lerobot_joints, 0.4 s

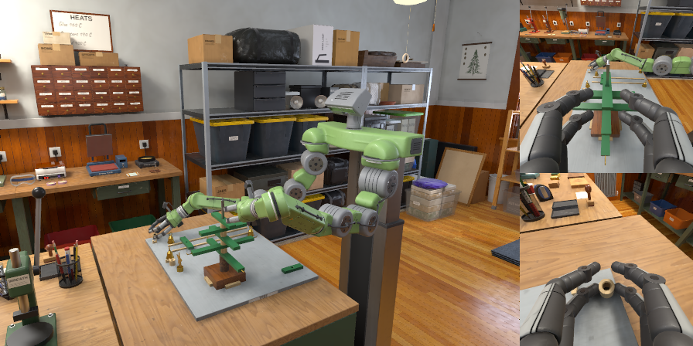R joints 28 31 29 37 31 -49 82, 782 -509 47, 81 -20 -55, -24 -97 0, 14, tips 19 -15 147, 18 15 147, -18 18 147, -18 -18 148. L joints 14 41 52 27 133 -145 83, 632 99 321, 2 -92 -39, -100 -3 0, 38, tips 18 27 147, 18 -27 147, -18 -27 147, -18 27 147. Torso joints 651. Base. Camera 1112 1104 749, -48 -84 -25, -87 49 0
{"right_j1.pos": 27.8, "right_j2.pos": 31.4, "right_j3.pos": 29.2, "right_j4.pos": 36.7, "right_j5.pos": 30.5, "right_j6.pos": -49.3, "right_j7.pos": 82.0, "right_grip.pos": 11, "right_thumb_x.pos": 18.6, "right_thumb_y.pos": -15.5, "right_thumb_z.pos": 146.6, "right_index_x.pos": 18.4, "right_index_y.pos": 15.0, "right_index_z.pos": 146.7, "right_middle_x.pos": -18.4, "right_middle_y.pos": 17.8, "right_middle_z.pos": 147.4, "right_ring_x.pos": -18.4, "right_ring_y.pos": -17.7, "right_ring_z.pos": 147.6, "left_j1.pos": 13.8, "left_j2.pos": 41.3, "left_j3.pos": 52.4, "left_j4.pos": 26.9, "left_j5.pos": 133.0, "left_j6.pos": -145.3, "left_j7.pos": 83.2, "left_grip.pos": 30, "left_thumb_x.pos": 18.4, "left_thumb_y.pos": 26.9, "left_thumb_z.pos": 146.6, "left_index_x.pos": 18.4, "left_index_y.pos": -26.7, "left_index_z.pos": 146.7, "left_middle_x.pos": -18.4, "left_middle_y.pos": -27.1, "left_middle_z.pos": 146.5, "left_ring_x.pos": -18.4, "left_ring_y.pos": 27.1, "left_ring_z.pos": 146.6, "t1.pos": 651.4, "forward.pos": 0.0, "left.pos": 0.0, "turn_left.pos": 0.0}

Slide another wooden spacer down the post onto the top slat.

{"right_j1.pos": 27.8, "right_j2.pos": 30.9, "right_j3.pos": 30.2, "right_j4.pos": 37.2, "right_j5.pos": 30.5, "right_j6.pos": -50.4, "right_j7.pos": 82.7, "right_grip.pos": 11, "right_thumb_x.pos": 17.9, "right_thumb_y.pos": -15.8, "right_thumb_z.pos": 146.7, "right_index_x.pos": 18.4, "right_index_y.pos": 15.4, "right_index_z.pos": 146.8, "right_middle_x.pos": -18.4, "right_middle_y.pos": 11.8, "right_middle_z.pos": 145.3, "right_ring_x.pos": -18.4, "right_ring_y.pos": -11.8, "right_ring_z.pos": 145.6, "left_j1.pos": 13.8, "left_j2.pos": 41.3, "left_j3.pos": 52.4, "left_j4.pos": 26.9, "left_j5.pos": 133.1, "left_j6.pos": -145.3, "left_j7.pos": 83.2, "left_grip.pos": 30, "left_thumb_x.pos": 18.4, "left_thumb_y.pos": 26.4, "left_thumb_z.pos": 146.7, "left_index_x.pos": 18.4, "left_index_y.pos": -26.8, "left_index_z.pos": 146.6, "left_middle_x.pos": -18.4, "left_middle_y.pos": -27.2, "left_middle_z.pos": 146.5, "left_ring_x.pos": -18.4, "left_ring_y.pos": 26.5, "left_ring_z.pos": 146.6, "t1.pos": 651.4, "forward.pos": 0.1, "left.pos": -0.2, "turn_left.pos": 0.0}
